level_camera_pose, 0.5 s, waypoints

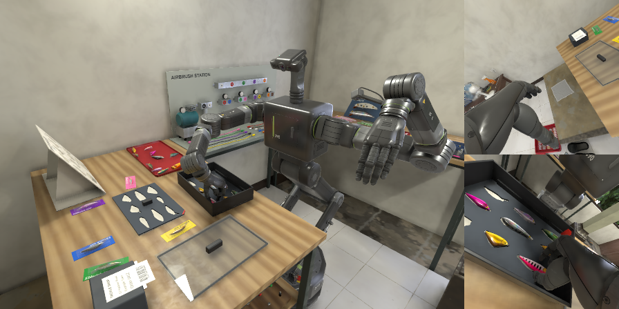R -77 597 879, -6 100 -4, 81 7 58, 13, tips 15 27 124, 15 67 126, 7 44 72, -10 41 63, -22 40 58. L 353 296 573, 0 100 0, 66 0 75, 96, tips 15 12 123, 21 -106 124, 4 -106 125, -13 -107 122, -28 -104 102. Base. Camera 625, 0 41 91, 100 0 0
R481649470494600496581507558013t500500500i500500500m500500500r500500500l500500500 L588574393500600500566500575096t500500500i500500500m500500500r500500500l500500500 B500500500

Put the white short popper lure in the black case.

R474630480494600497591507540013i500499500m500500502r500500502l500500502
